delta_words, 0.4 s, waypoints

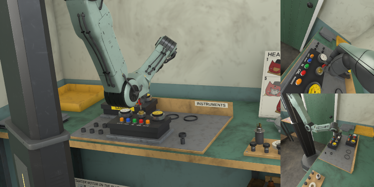R -55 587 1854, -5 100 2, -81 -5 58, 0, tips 19 47 148, 22 66 150, 8 54 76, -13 51 68. Base. Camera 747, -3 29 96, 100 9 0

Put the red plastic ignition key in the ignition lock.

R down 8 away 1t504515495i503485495m500499500r500499501 B500500500
